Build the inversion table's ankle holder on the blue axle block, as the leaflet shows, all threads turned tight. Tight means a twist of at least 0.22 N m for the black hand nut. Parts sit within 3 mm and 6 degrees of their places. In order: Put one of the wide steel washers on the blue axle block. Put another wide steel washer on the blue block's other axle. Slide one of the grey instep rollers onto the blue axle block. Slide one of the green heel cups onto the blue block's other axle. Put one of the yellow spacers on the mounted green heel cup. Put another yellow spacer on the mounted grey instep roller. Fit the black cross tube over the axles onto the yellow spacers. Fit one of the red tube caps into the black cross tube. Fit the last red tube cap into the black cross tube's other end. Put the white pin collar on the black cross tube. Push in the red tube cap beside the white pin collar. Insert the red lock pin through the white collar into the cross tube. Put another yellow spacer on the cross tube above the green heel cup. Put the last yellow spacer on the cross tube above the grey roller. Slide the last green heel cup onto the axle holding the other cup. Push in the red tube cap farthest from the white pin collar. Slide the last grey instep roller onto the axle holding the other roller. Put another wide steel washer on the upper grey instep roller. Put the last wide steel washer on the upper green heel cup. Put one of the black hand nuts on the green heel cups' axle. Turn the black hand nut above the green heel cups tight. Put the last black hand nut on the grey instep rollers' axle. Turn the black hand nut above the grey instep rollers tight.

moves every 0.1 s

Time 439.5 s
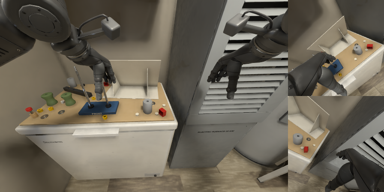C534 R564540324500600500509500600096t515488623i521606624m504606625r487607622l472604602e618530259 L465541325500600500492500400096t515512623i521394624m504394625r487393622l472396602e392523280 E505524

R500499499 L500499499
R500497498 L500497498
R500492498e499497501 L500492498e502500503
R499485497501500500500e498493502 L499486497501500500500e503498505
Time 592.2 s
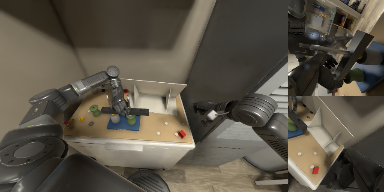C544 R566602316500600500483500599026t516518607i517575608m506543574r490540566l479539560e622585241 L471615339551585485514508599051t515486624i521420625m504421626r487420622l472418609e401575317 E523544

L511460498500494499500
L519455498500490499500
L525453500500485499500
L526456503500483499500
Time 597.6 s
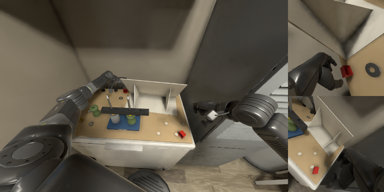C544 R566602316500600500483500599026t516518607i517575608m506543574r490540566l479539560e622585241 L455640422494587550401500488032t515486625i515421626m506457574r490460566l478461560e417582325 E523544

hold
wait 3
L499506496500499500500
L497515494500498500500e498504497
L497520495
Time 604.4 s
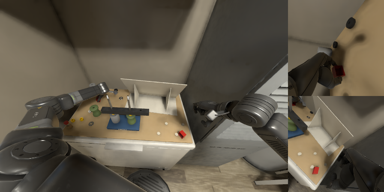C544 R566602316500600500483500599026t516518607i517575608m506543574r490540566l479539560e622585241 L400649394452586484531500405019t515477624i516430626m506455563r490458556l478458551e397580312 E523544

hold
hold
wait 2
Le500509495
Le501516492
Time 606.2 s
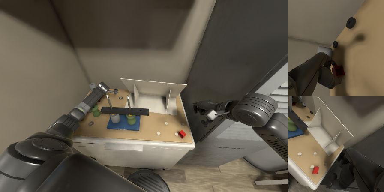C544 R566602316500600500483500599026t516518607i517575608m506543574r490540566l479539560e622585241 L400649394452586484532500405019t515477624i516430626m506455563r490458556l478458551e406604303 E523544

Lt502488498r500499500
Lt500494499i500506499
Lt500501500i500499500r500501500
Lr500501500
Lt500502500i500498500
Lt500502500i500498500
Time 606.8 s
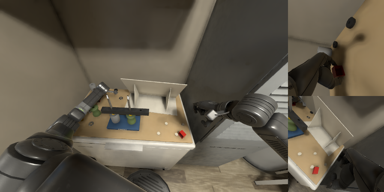C544 R566602316500600500483500599026t516518607i517575608m506543574r490540566l479539560e622585241 L400649394452586484532500405022t515479624i516428626m506455563r490458556l478458551e406604303 E523544

Lt500504500i500496500
Lt500506500i500493500m500501505r500500503l501502502
Lm500501506r500501503l501502505
Lm500500506r500501507l500501504
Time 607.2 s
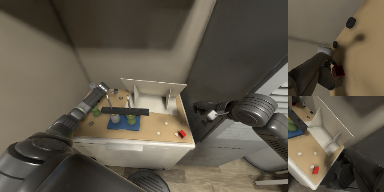C544 R566602316500600500483500599026t516518607i517575608m506543574r490540566l479539560e622585241 L400649394452586484532500405030t515484624i515422626m506456567r490459558l479460553e406604303 E523544

Lt500502500m500500506l500499504
Lm500501505l500501504
Lm500501504r500500502l501501504
Lr500500502
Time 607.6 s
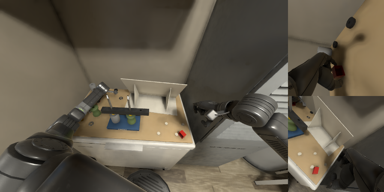C544 R566602316500600500483500599026t516518607i517575608m506543574r490540566l479539560e622585241 L400649394452586484532500405032t515486624i515421626m506457574r490459564l479461559e406604303 E523544

L500498499
L496492498r500500502
L491485496500501499500
L489482495502502495500
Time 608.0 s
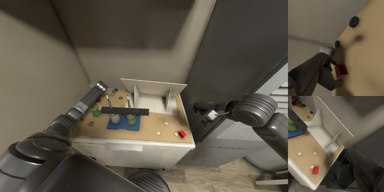C544 R566602316500600500483500599026t516518607i517575608m506543574r490540566l479539560e622585241 L398646394453587484532500405032t515486624i515421626m506457574r490459566l479461559e404603303 E523544

L491484496504502490500
L494488497505503485500
L498492498505504483500
L500495498505504483500
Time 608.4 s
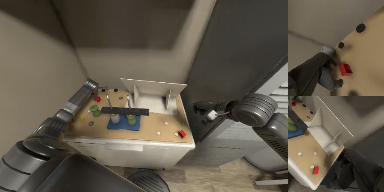C544 R566602316500600500483500599026t516518607i517575608m506543574r490540566l479539560e622585241 L396642393469595491528500404032t515486624i515421626m506457574r490459566l479461559e397600297 E523544

L501496499504503483500
L500496499504503483500
L499497499504503483500
L500498499504503483500
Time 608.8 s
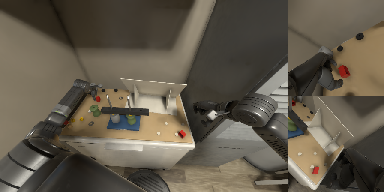C544 R566602316500600500483500599026t516518607i517575608m506543574r490540566l479539560e622585241 L397641393497600499522500403032t515486624i515421626m506457574r490459566l479461559e394600293 E523544

L500497499504503483500
L500498499504504483500
L500497499504504483500
L500498499503503482500
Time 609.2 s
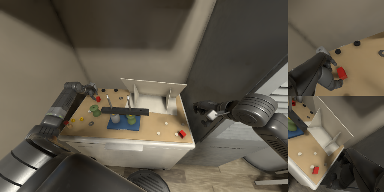C544 R566602316500600500483500599026t516518607i517575608m506543574r490540566l479539560e622585241 L398641393519598503518500402032t515486624i515421626m506457574r490459566l479461559e393601290 E523544

L499498500503503482500
L500498500503503483500
L501498500503503485500
L501498500502503488500
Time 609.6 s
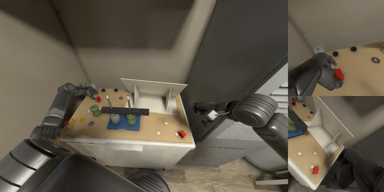C544 R566602316500600500483500599026t516518607i517575608m506543574r490540566l479539560e622585241 L398640394544589506513501401032t515486624i515421626m506457574r490459566l479461559e395603290 E523544

L500498500501502491500
hold
hold
hold
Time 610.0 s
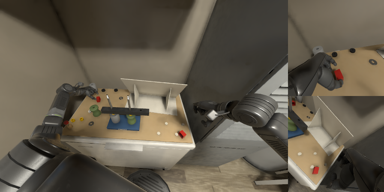C544 R566602316500600500483500599026t516518607i517575608m506543574r490540566l479539560e622585241 L398640394550587506511500401032t515486624i515421626m506457574r490459566l479461559e396603292 E523544

L501501498500497500500
L501504498500495500500
L501512498500495500500
L500517499500497500500
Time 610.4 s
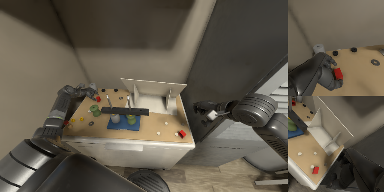C544 R566602316500600500483500599026t516518607i517575608m506543574r490540566l479539560e622585241 L399644394549586509517500402032t515486624i515421626m506457574r490459566l479461559e396605290 E523544

L500518499500498500500
L501515499
L501508499
hold
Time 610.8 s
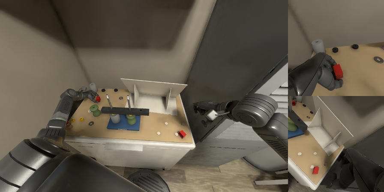C544 R566602316500600500483500599026t516518607i517575608m506543574r490540566l479539560e622585241 L398649394549586509518500402032t515486624i515421626m506457574r490459566l479461559e398607290 E523544

hold
Lt500497500i499503500
Lt500491500i499509500
Lt500495500i500506500
Lt501494499i501506499m500500499r500500499
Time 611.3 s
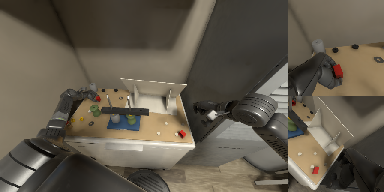C544 R566602316500600500483500599026t516518607i517575608m506543574r490540566l479539560e622585241 L398649394549586509518500402023t515480624i515427626m506457574r490459566l479461559e398607290 E523544

Lt500499500i500504500m500500501r500501500
Lt500497500i500505500
Lt500500501i500501500m500500501
Lt501494499i501506498m500500498r500500498l500500499
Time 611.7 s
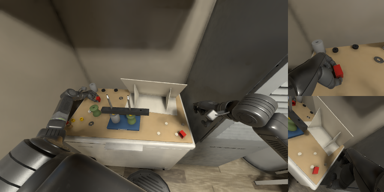C544 R566602316500600500483500599026t516518607i517575608m506543574r490540566l479539560e622585241 L398649394549587509518500402021t515479625i515430626m506457575r490460566l479461559e398607290 E523544

Lt501489498i501511497m500500497r500500497l500500497
Lt501486497i501512497m500500497r500500497l501500497
Lt501485497i502514497m500500497r500500497
Li502514497m500500497r500500497l501499498
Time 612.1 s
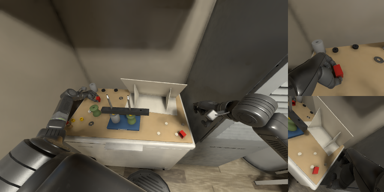C544 R566602316500600500483500599026t516518607i517575608m506543574r490540566l479539560e622585241 L398649394549587509518500402018t515477624i516431625m506457571r490460562l479461556e398607290 E523544

Lm500500497r500500497l500500498
Lm500500497r500500497l500500498
Lm500500497r500500497l500500498
L501498499
L501492499m500500497r500499498l500499498
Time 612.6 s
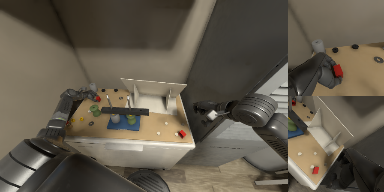C544 R566602316500600500483500599026t516518607i517575608m506543574r490540566l479539560e622585241 L399649394549586509518500402018t515477624i516431625m506457566r490460559l479460553e398607290 E523544

L502484497
L505475491500501500500
L510469483500503500500m500499498r500499499l500499499
L515465473500504500500
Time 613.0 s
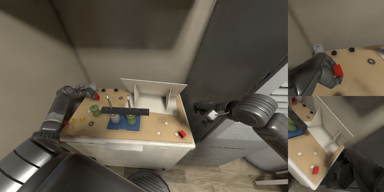C544 R566602316500600500483500599026t516518607i517575608m506543574r490540566l479539560e622585241 L401638389549587508516500401018t515477624i516431625m506456563r490459557l478459552e394606286 E523544

L519464465500505500500
L521463461500505500500m500499500r499499499
L523465461500505499500
L524470459499506499500
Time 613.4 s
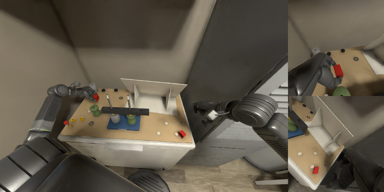C544 R566602316500600500483500599026t516518607i517575608m506543574r490540566l479539560e622585241 L409625375549587506510501401019t515477624i516431625m506455563r490458556l478459551e389606273 E523544

L525476457499506499500r500498499
L526483455500507499500
L527489453500507500500
L526495455499506500500
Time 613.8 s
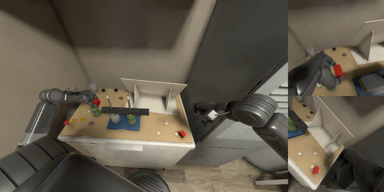C544 R566602316500600500483500599026t516518607i517575608m506543574r490540566l479539560e622585241 L421618354549587501501501400019t515477624i516431625m506455563r490457556l478459551e389609261 E523544

L524498458499506499500
L519499468499505499500
L514499478500504500500
L508500489
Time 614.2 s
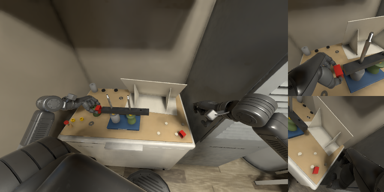C544 R566602316500600500483500599026t516518607i517575608m506543574r490540566l479539560e622585242 L427618342549587498495501400019t515477624i516431625m506455563r490457556l478459551e392611251 E523544

hold
L501499500499500499500
L500499501
hold
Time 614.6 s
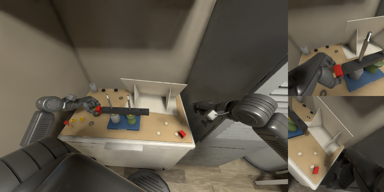C544 R566602316500600500483500599026t516518607i517575608m506543574r490540566l479539560e622585242 L427618342550586497495500400019t515477624i516431625m506455563r490457556l478459551e392611250 E523544

hold
L503499501
L505499502500501500500
L506499501
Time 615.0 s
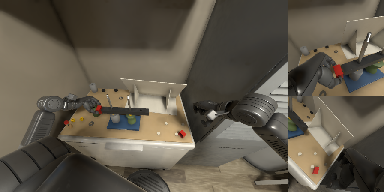C544 R566602316500600500483500599026t516518607i517575608m506543574r490540566l479539560e622585242 L428618342550586497494500400019t515477624i516431625m506455563r490457556l478459551e392611250 E523544

L506499500
L507499499
L507499499
L507499500
